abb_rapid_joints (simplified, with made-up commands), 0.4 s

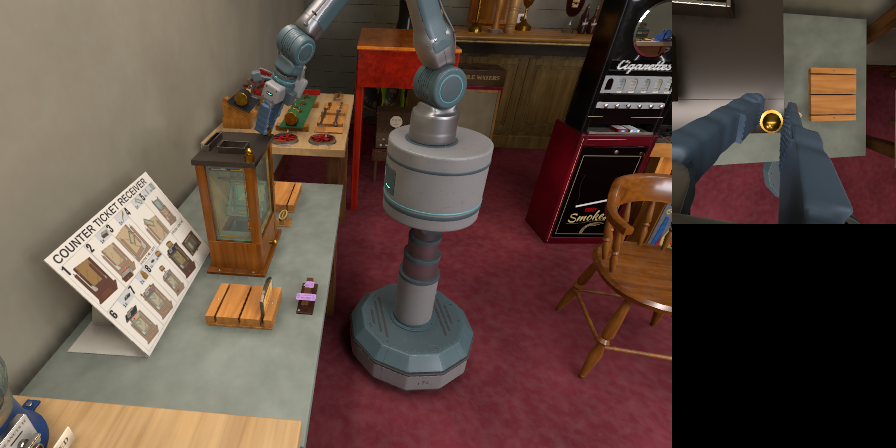R joints -19 19 117 -34 30 -109, 559 111 369, 37 -17 -91, -41 -91 0, 24. Torso joints 243. Base. Camera 432 1265 743, -6 -85 -52, -100 6 2
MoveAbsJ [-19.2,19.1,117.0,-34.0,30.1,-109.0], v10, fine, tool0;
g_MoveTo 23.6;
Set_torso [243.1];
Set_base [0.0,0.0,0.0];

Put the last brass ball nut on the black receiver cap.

MoveAbsJ [-19.3,19.1,116.9,-33.9,30.2,-109.0], v10, fine, tool0;
g_MoveTo 35.7;
Set_base [0.0,-0.2,0.0];
